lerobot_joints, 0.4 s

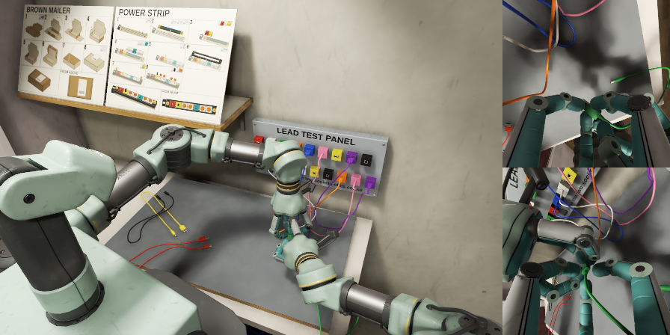R joints 79 44 -106 125 7 -47 -80, 530 -34 121, 67 64 -36, -26 -25 -93, 20, tips 0 -18 133, 16 9 133, -15 9 133. L joints 97 6 -104 71 -102 94 -42, 546 -18 109, -7 -6 -100, 24 -97 4, 12, tips 0 15 132, 10 -6 131, -13 -8 132. Torso joints 327. Base. Camera -52 -350 799, 66 50 -56, 57 -82 -6
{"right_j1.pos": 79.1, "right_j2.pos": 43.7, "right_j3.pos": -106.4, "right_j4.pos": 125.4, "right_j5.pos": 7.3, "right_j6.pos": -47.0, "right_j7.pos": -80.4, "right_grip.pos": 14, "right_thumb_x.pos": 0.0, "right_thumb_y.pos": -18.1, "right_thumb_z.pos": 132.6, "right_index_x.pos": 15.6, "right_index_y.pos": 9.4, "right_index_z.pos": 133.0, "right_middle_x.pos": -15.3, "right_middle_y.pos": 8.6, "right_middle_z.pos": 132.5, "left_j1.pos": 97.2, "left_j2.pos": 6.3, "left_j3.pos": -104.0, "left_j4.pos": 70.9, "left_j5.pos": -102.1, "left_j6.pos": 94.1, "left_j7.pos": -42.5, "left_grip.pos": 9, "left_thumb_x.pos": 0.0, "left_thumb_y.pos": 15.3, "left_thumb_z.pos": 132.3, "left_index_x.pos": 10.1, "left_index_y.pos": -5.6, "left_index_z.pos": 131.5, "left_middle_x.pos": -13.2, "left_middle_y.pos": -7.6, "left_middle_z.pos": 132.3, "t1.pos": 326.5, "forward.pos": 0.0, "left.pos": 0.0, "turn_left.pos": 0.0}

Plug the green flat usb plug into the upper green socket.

{"right_j1.pos": 79.0, "right_j2.pos": 43.3, "right_j3.pos": -106.3, "right_j4.pos": 124.9, "right_j5.pos": 7.2, "right_j6.pos": -46.9, "right_j7.pos": -80.4, "right_grip.pos": 8, "right_thumb_x.pos": 0.0, "right_thumb_y.pos": -13.6, "right_thumb_z.pos": 132.6, "right_index_x.pos": 11.1, "right_index_y.pos": 6.4, "right_index_z.pos": 133.0, "right_middle_x.pos": -11.3, "right_middle_y.pos": 6.6, "right_middle_z.pos": 132.5, "left_j1.pos": 97.2, "left_j2.pos": 6.3, "left_j3.pos": -104.0, "left_j4.pos": 70.9, "left_j5.pos": -102.1, "left_j6.pos": 94.1, "left_j7.pos": -42.4, "left_grip.pos": 0, "left_thumb_x.pos": 0.0, "left_thumb_y.pos": 8.4, "left_thumb_z.pos": 127.5, "left_index_x.pos": 11.0, "left_index_y.pos": -4.7, "left_index_z.pos": 132.3, "left_middle_x.pos": -6.4, "left_middle_y.pos": 0.6, "left_middle_z.pos": 125.5, "t1.pos": 326.5, "forward.pos": 0.0, "left.pos": 0.0, "turn_left.pos": 0.0}
